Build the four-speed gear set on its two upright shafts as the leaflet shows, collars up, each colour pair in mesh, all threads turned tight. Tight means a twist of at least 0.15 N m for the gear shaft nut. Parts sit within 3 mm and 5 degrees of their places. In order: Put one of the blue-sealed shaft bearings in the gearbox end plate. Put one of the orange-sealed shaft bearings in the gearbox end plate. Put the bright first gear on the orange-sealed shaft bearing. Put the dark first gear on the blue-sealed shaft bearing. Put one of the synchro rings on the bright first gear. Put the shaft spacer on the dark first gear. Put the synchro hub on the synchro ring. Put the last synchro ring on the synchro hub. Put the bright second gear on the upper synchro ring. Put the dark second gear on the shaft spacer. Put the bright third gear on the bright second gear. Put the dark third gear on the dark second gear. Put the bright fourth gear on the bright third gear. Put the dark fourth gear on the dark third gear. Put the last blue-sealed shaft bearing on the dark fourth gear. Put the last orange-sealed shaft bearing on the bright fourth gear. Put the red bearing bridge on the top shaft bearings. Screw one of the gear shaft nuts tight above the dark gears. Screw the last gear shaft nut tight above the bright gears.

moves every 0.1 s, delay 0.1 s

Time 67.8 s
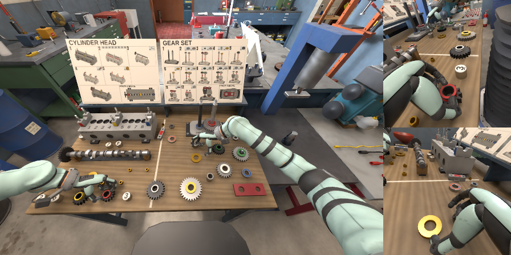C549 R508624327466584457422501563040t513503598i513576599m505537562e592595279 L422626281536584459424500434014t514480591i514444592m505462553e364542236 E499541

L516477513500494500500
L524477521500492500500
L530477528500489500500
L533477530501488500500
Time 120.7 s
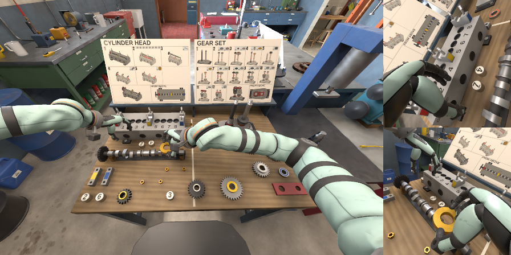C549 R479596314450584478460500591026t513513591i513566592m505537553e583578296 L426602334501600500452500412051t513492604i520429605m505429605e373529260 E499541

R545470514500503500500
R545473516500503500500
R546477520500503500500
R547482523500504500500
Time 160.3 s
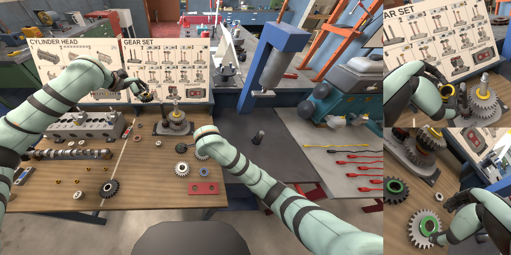C549 R511617327500600500516500599052t513507605i520572605m506572605e566609275 L458575362554584500501499400013t514479591i515444592m505462553e391563285 E499541

L521503513
L511501506
hold
Lt502487494
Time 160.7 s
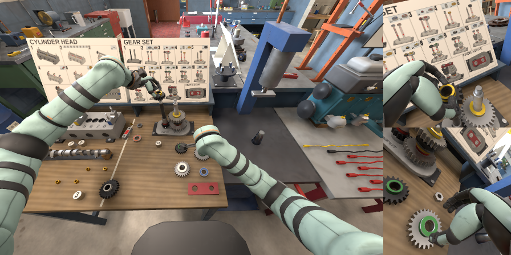C549 R511617327500600500516500599052t513507605i520572605m506572605e566609275 L465577367554584501501500400013t514479591i515444592m505462553e396564289 E499541

hold
hold
L501500499
L501502499
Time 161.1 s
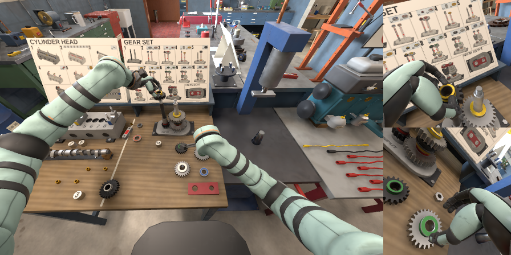C549 R511617327500600500516500599052t513507605i520572605m506572605e566609275 L465577368554584501501500400013t515479591i515444592m505462553e396564289 E499541

L500503499
L500504499
L500504499
L500503498
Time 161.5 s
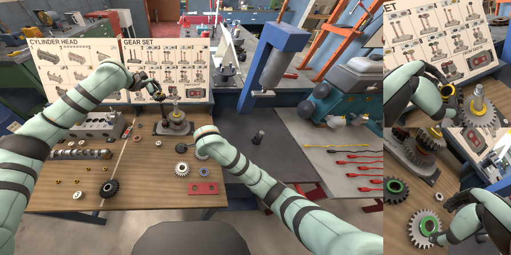C549 R512617327500600500516500599052t513507605i520572605m506572605e566609275 L465580368554584501501500400013t515479591i515444592m505462553e396565288 E499541

L501503498
L501503499
L500504499
L500504499
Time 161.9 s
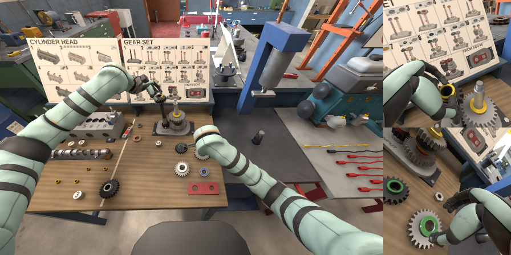C549 R511617327500600500516500599052t513507605i520572605m506572605e566609275 L465582368554584501501500400013t515479591i515444592m505462553e396567288 E499541

L501503499
L501503498
L501504498
L501504499
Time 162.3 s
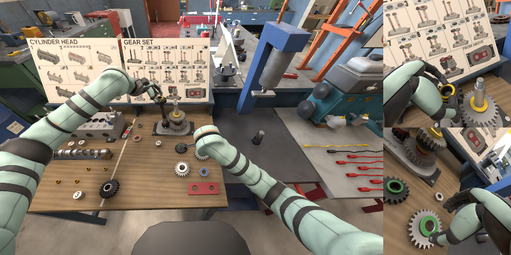C549 R511617327500600500516500599052t513507605i520572605m506572605e566609275 L465585368554584501501500400013t515479591i515444592m505462553e396568287 E499541

L501503499
L501503498
L501503498
hold
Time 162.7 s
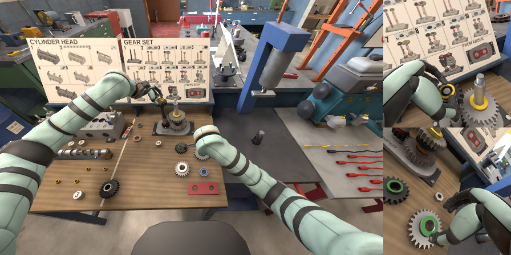C549 R511617327500600500516500599052t513507605i520572605m506572605e566609275 L465587367554584501501500400013t515479591i515444592m505462553e396569287 E499541

L500498499
hold
hold
R501506499 L501509499
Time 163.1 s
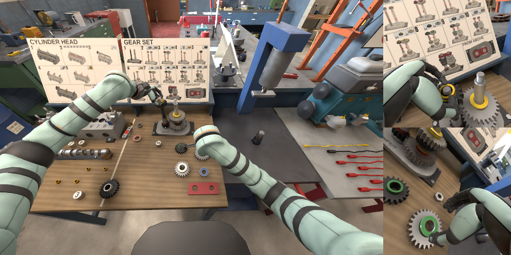C549 R511617327500600500516500599052t513507605i520572605m506572605e566609275 L465588368554584501501500400013t515479591i515444592m505462553e396570287 E499541

R501513499 L501520499
R501514500 L501525499
R501512500501499501500 L501525499
R501510499 L501521498
